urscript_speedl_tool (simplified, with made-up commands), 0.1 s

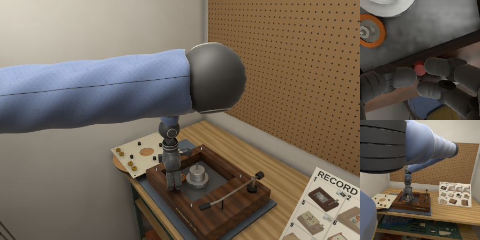R -62 696 760, -1 100 0, 18 0 -98, 4, tips 0 -16 158, 15 14 161, -15 7 158. Base. Camera 796, -2 47 88, 100 5 0

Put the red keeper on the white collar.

speedl(in_tool([0.048, -0.103, 0.002, 0.00, 0.00, 0.00]), a=5)
rq_move(255)
set_thumb([0.000, 0.000, 0.000])
set_index([0.000, 0.000, 0.000])
set_middle([0.000, 0.000, 0.000])
set_base([0.000, 0.000, 0.00])
